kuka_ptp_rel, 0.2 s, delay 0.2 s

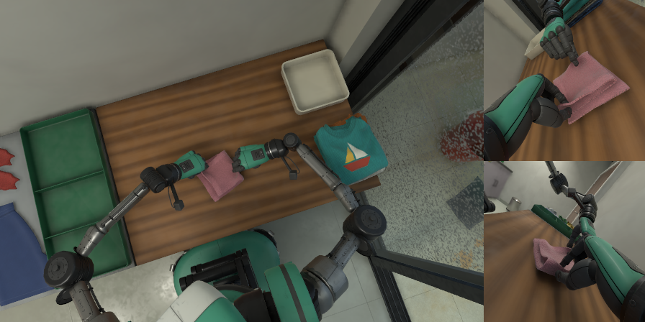R joints 48 64 -55 89 144 -65 -96, 456 -190 36, 0 56 -83, 2 83 56, 1, tips 17 33 124, 16 54 125, 7 45 63, -10 43 56, -22 42 51. L joints 77 29 -82 93 83 -45 -18, 495 -73 32, 2 -13 -99, -24 96 -13, 0, tips 16 -39 123, 16 -54 124, 7 -45 63, -10 -43 56, -22 -42 51. Torso joints 203. Base. Camera 301 -155 1164, 16 -5 -99, -32 -95 0

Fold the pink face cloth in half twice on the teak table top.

R: GRIP(0.0)
L: PTP_REL {A1 1.05, A2 -0.40, A3 -0.51, A4 -0.05, A5 -0.66, A6 -2.00, A7 1.28}
L: GRIP(14.8)
L: SET_thumb({thumb_x -2.1, thumb_y 28.8, thumb_z 5.4})
L: SET_index({index_x -2.9, index_y -29.6, index_z 5.3})
L: SET_middle({middle_x 0.0, middle_y 1.0, middle_z 4.1})
L: SET_ring({ring_x 0.5, ring_y 1.5, ring_z 5.4})
L: SET_little({little_x 0.6, little_y 2.0, little_z 5.0})
